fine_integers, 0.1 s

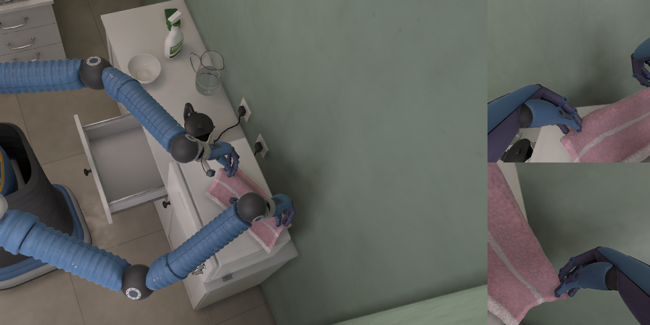R 859 -666 1255, 18 -40 -90, 94 33 4, 1, tips 15 30 144, 27 45 142, 6 48 143, -10 42 138. L 781 -448 1259, 24 -45 -86, -94 -33 -9, 0, tips 15 -35 144, 23 -41 141, 8 -48 143, -10 -42 136. Camera 307 -900 2775, 32 28 -91, 88 -44 17
85917,-66643,125523,15856,22155,-3189,93,1506,3019,14411,2716,4463,14163,637,4761,14298,-1032,4196,13761,78057,-44840,125880,22921,-16602,6967,0,1509,-3482,14414,2347,-4078,14122,768,-4770,14341,-1022,-4235,13572

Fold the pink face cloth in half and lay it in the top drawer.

85932,-66709,127129,15854,22161,-3208,0,1783,6675,13798,1895,3001,13344,513,3549,13721,-1033,4188,13762,78035,-44904,127484,22929,-16607,6971,0,1816,-6919,13694,1761,-2621,13260,515,-3422,13643,-1022,-4179,13572
